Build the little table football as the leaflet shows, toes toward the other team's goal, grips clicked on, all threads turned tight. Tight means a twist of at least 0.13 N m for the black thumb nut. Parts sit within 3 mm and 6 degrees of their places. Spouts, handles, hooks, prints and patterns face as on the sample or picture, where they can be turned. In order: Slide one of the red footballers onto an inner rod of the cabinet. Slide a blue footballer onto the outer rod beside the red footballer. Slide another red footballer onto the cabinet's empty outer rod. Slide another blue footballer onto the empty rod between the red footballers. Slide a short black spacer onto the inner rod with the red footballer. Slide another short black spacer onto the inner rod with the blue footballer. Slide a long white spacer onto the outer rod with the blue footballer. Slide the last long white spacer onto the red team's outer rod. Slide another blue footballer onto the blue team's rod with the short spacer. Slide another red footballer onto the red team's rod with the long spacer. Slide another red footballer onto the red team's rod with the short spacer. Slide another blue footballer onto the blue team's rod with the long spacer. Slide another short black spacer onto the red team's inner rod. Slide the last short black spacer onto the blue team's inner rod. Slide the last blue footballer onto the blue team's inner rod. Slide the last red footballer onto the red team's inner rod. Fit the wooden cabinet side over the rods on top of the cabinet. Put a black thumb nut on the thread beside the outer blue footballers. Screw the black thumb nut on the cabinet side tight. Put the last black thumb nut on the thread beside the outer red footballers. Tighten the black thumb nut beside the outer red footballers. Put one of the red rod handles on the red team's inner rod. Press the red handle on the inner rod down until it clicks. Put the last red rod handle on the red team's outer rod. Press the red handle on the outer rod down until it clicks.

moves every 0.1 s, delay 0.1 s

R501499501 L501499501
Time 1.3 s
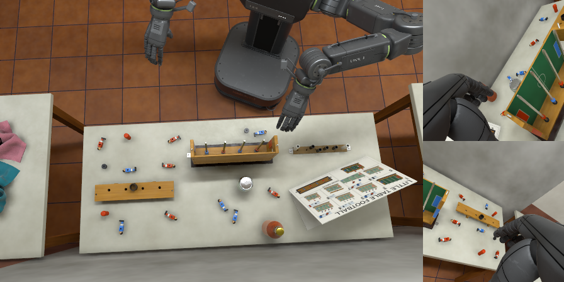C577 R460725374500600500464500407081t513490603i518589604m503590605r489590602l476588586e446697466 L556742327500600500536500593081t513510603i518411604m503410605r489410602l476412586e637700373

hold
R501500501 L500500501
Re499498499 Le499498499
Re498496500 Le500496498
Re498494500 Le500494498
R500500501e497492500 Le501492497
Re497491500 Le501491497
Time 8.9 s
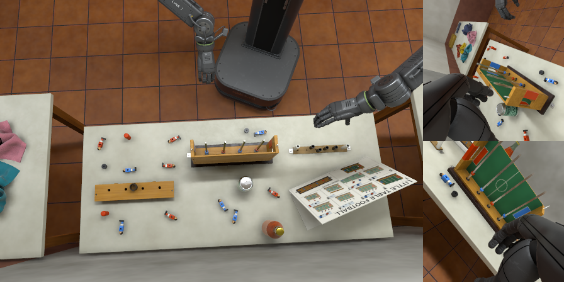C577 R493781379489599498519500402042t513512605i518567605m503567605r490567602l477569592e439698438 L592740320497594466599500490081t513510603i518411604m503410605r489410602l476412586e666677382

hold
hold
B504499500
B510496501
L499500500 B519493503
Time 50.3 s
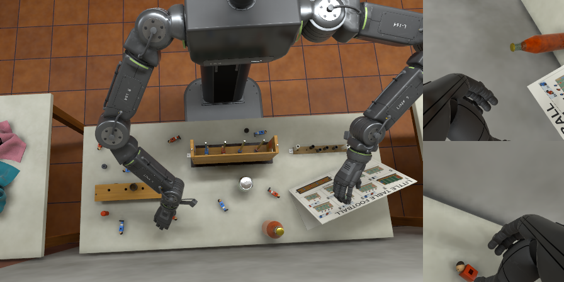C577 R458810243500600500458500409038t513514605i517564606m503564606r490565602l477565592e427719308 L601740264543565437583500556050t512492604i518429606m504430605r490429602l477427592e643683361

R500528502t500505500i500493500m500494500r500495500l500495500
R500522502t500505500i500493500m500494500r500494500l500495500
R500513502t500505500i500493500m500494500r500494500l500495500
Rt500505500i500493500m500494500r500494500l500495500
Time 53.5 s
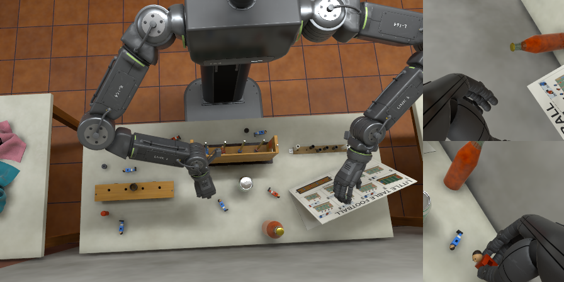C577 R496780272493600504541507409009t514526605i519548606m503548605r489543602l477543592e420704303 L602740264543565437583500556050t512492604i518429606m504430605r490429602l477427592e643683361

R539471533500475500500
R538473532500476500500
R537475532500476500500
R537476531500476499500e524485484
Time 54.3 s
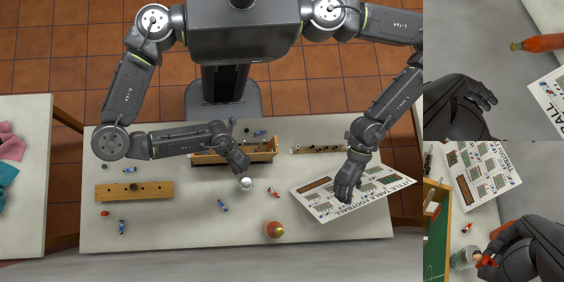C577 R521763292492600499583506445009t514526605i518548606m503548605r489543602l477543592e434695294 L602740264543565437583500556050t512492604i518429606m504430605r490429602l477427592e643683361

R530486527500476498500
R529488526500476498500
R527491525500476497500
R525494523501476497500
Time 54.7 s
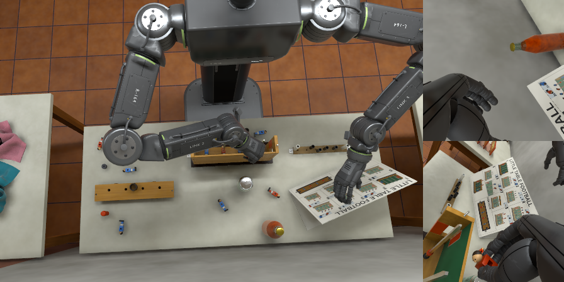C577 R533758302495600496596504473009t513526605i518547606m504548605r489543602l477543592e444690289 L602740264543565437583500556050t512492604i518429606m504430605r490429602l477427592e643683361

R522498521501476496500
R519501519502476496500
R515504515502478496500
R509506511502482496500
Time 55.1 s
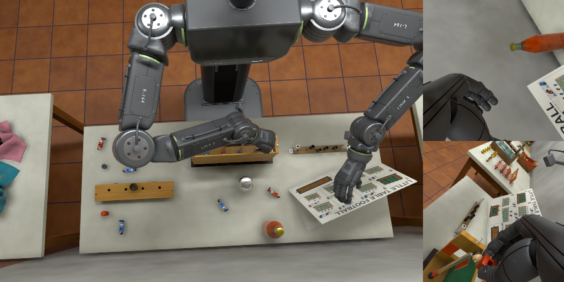C577 R541757308500600497600500501009t513526605i518547606m504548605r489543602l477543592e452687287 L602740264543565437583500556050t512492604i518429606m504430605r490429602l477427592e643683361

R505506506501488497500
hold
hold
hold
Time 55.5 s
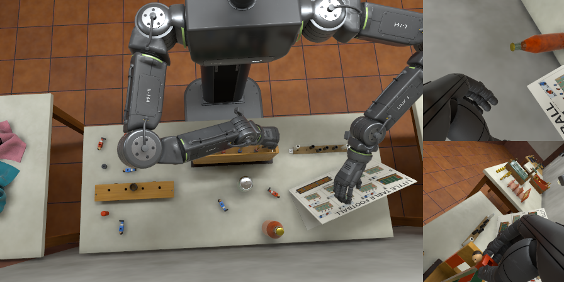C577 R543759310503600498599498514009t513526605i518547606m504548605r489543602l477543592e454685287 L602740264543565437583500556050t512492604i518429606m504430605r490429602l477427592e643683361

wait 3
R499502501501501500500
R500504501
R500506501502501500500
R500507501502501500500
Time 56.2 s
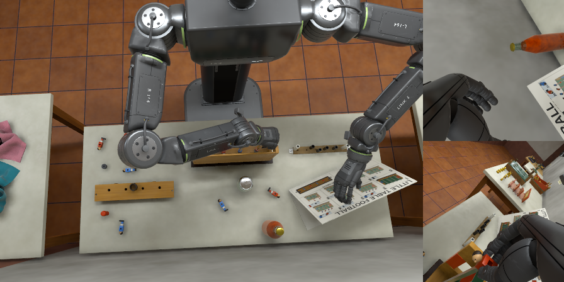C577 R543760310503600499599497514009t513526605i518547606m504548605r489543602l477543592e454686287 L602740264543565437583500556050t512492604i518429606m504430605r490429602l477427592e643683361

R500506501
R499506501t498521492i498486494m500497499r501495497
R499505501
R499505501
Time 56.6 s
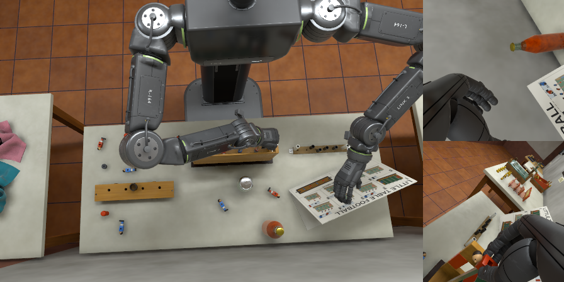C577 R543762310503600501599497513009t513526605i517548606m504548605r489543602l477543592e454688287 L602740264543565437583500556050t512492604i518429606m504430605r490429602l477427592e643683361

R499505501
R499505501
R499505501
R499504501
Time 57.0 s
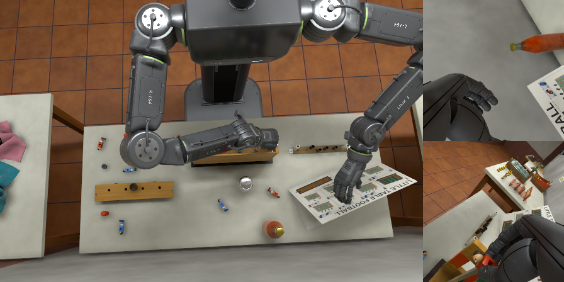C577 R543764310503600501599497513009t513526605i517548606m504548605r489543602l477543592e454690287 L602740264543565437583500556050t512492604i518429606m504430605r490429602l477427592e643683361

R499503501e502501500
Re502497499
hold
hold
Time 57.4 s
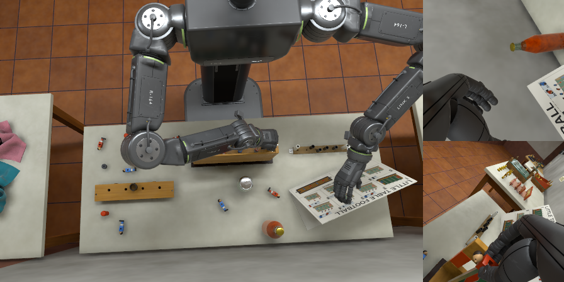C577 R543765310503600501599497513009t513526605i517548606m504548605r489543602l477543592e455690287 L602740264543565437583500556050t512492604i518429606m504430605r490429602l477427592e643683361

hold
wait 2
Ri500487495r501496498
R498499502
hold
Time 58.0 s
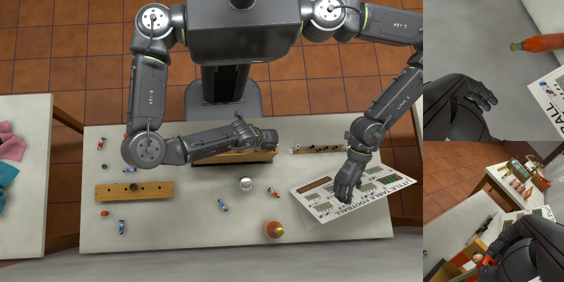C577 R543765310503600501599497513009t513526605i517548606m504548605r489543602l477543592e455689287 L602740264543565437583500556050t512492604i518429606m504430605r490429602l477427592e643683361

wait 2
R498504502495500499500t497519493i500487495r501496498
R498508503489500497500t497516494i500488495m500498499r501497499
R497511504483499495500t497515495i500489496
R497510504480499493500t497514495r501497499
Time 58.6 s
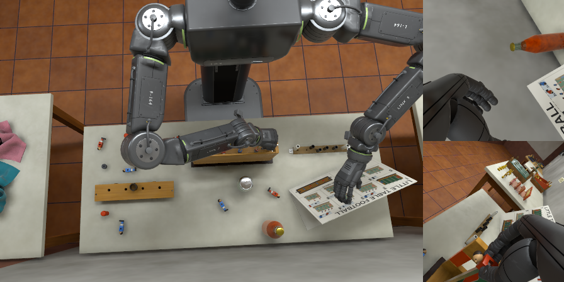C577 R543766311504600496599497513009t512526604i517548606m504548606r489544602l477543592e454692288 L602740264543565437583500556050t512492604i518429606m504430605r490429602l477427592e643683361

R497510504478499493500t498513496i500490496m500498499
R497510505477499492500t498512496
R497510504476499492500
R497509504476499492500t499511497
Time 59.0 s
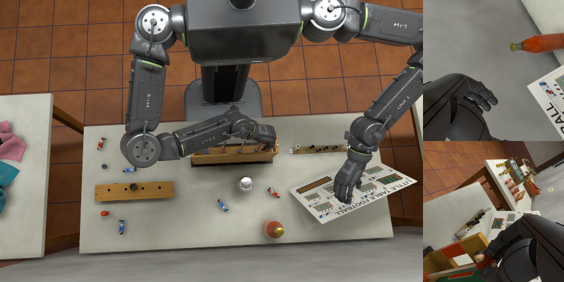C577 R543770311512595470598492516010t511526604i518548606m504550606r490544603l477543592e448708293 L602740265543565437583500556050t512492604i518429606m504430605r490429602l477427592e643683361

R497510504476499493500t501511497r500497499
R497510504476499493500t503511497i499491497r500499499e494531519
R497512503476499493500e495529520
R498512503477499493500e495528520
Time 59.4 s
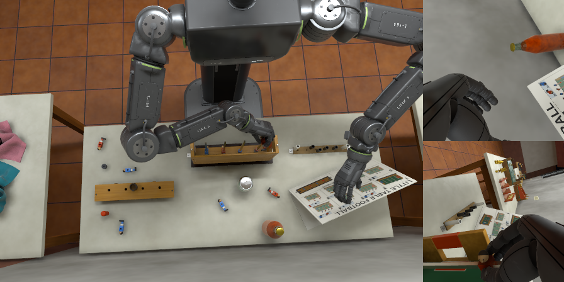C577 R543772311520582447597489520010t510527604i518548606m504550606r490542601l477543592e446719300 L602740265543565437583500556050t512492604i518429606m504430605r490429602l477427592e643683361

R498515503479499493500t503511497e495527521
R498520503481499494500e496526521
R498532502e499524521
R498543502493500498500e502523520 L499499501
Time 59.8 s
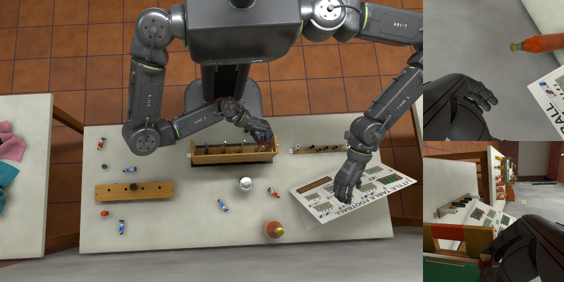C577 R543777311527566430596487524010t511527604i518548606m504550606r490543601l477543592e445728306 L602740265543565437583500556050t512492604i518429606m504430605r490429602l477427592e643683361

R498551501t503511497m500496498l502499500e505523520
R498553501e507522520
R498551501e508520519
R498547501e509518518
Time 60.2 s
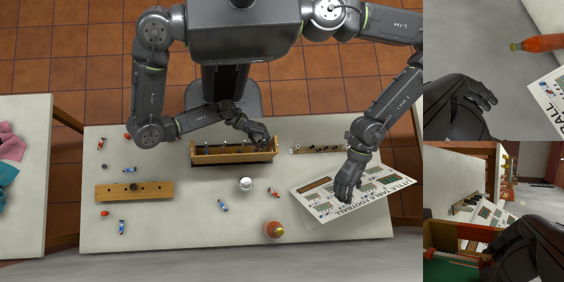C577 R543791312527563427596487524010t512526604i518548606m504550606r490543601l477544592e446733311 L602740265543565437583500556050t512492604i518429606m504430605r490429602l477427592e643683361

R498536501
R499523501
R499511501
hold
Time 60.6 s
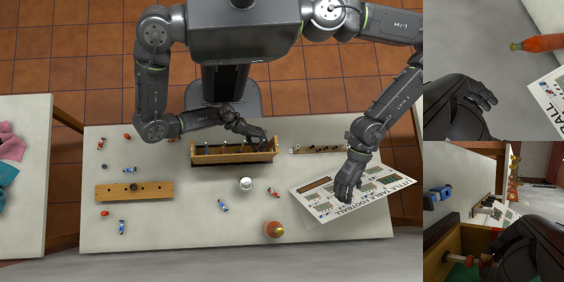C577 R543805312527563427596487524010t512526604i518548606m503550606r490543601l477544592e449739317 L602740265543565437583500556050t512492604i518429606m504430605r490429602l477427592e643683361

hold
Rt504511497m500497499l500498499
hold
hold
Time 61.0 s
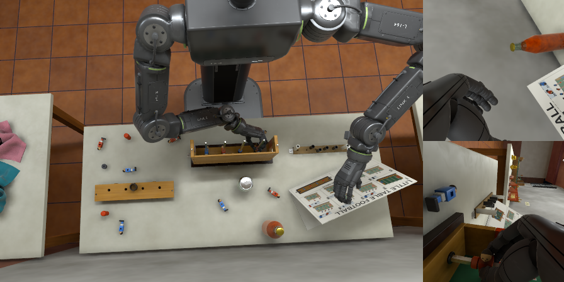C577 R543805312527563427596487524010t512526604i518548606m503550606r490543601l477544592e449739317 L602740265543565437583500556050t512492604i518429606m504430605r490429602l477427592e643683361

R498500500502500500500t502506499i499495499m500498500l500499500
R498499500503500500500t499500500i500499500m500500499l500500501
Rt500499500i500501500m500501500r500501500l500501500
Rt500498500i500501500m500502500r500502500l501502500
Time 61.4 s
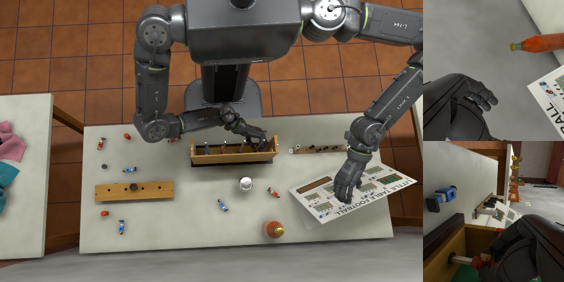C577 R543806312527564428596487525011t512526605i518549607m503550606r490543601l476544592e449739317 L602740265543565437583500556050t512492604i518429606m504430605r490429602l477427592e643683361

R499499500t500498500i500502500m500502500r500503500l500502500
R499498501t500497500i500502500m500503500r500504500l501503500
R499495507499500499500t500493499i500511498m500508499r500511500l500511500
R499490514498500499500t501488500i500515499m500513500r500516501l499518500
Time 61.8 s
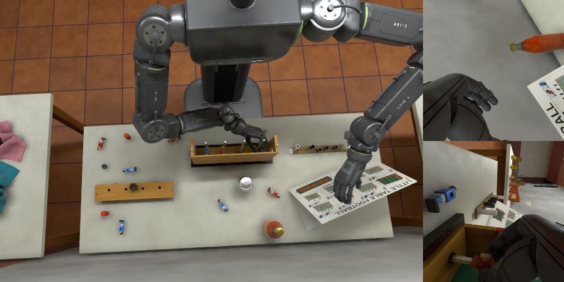C577 R543805312527565429596487524018t512522605i518552607m503553606r490547601l477548592e448738317 L602740265543565437583500556050t512492604i518429606m504430605r490429602l477427592e643683361

R498484523i500514499m500512499r500518501l500516500
R497478530t501494500r500512500l500510500e496501503
R495469535502499499500t500498500i500502500r500507500l501506499e492498500
R492461536505497498500m500501500e486493496
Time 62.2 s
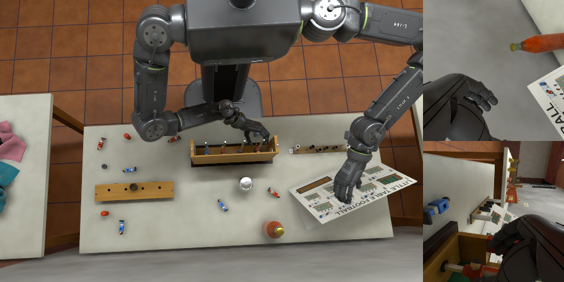C577 R542800319527564428596486524042t513512604i518567605m503566605r490565602l477566593e447739318 L602740265543565437583500556050t512492604i518429606m504430605r490429602l477427592e643683361

R485450528507495497500e476483488
R478443517509493496500e468472481
R472438503509491496500
R469438491509491497500
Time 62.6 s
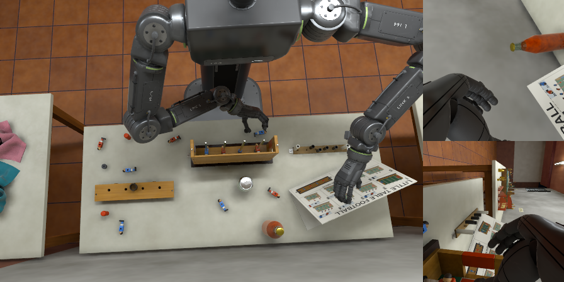C577 R539787328532568434594482528042t513512605i518567606m503567605r490567602l477568592e441735315 L602740265543565437583500556050t512492604i518429606m504430605r490429602l477427592e643683361

R466441480510491498500
R465445472510492499500e452430479
R463451464511492500500e453422485
R462457458512492501500
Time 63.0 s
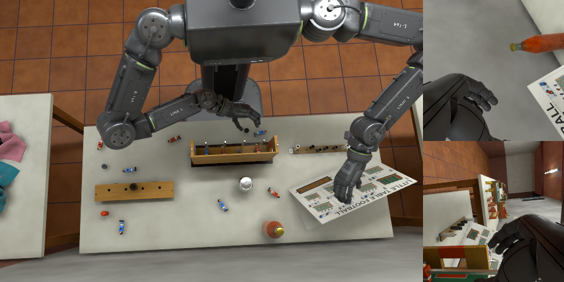C577 R528767323540574445591476535042t513512605i518567606m503567605r490567602l477568592e426717307 L602740264543565437583500556050t512492604i518429606m504430605r490429602l477427592e643683361

R462466451512493503500
R462475446512493504500
R464489442511493506500
R467502440510494507500
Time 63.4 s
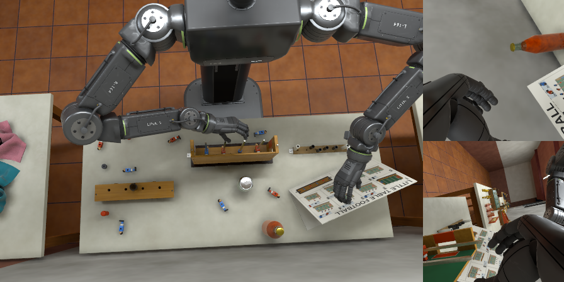C577 R515755307542582461588474540042t513512605i518567606m503567605r490567602l477568592e411687306 L602739265543565437583500556050t512492604i518429606m504430605r490429602l477427592e643683361

R471517440508494508500
R476529443506495509500
R481540448504495510500
R485548453502496510500
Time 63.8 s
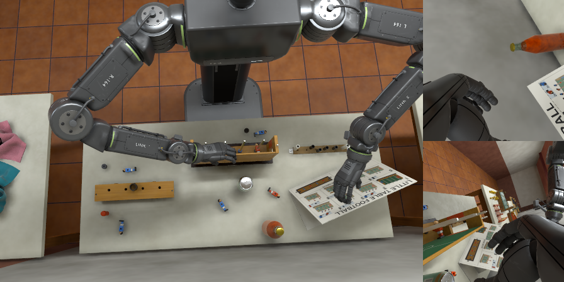C577 R505762288537588472587478544042t513512605i518567606m503567605r490567602l477568592e416681302 L602740265543565437583500556050t512492604i518429606m504430605r490429602l477427592e643683361

R490554459500497509500
R494557464499497508500
R497560469497498508500
R500562472496498507500
